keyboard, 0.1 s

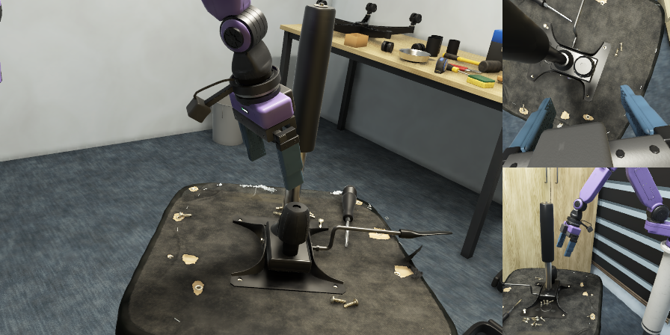R 67 323 708, 30 94 17, 50 0 -86, 94. Camera 1247, 4 42 90, 99 -10 0

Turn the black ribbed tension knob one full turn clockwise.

esc
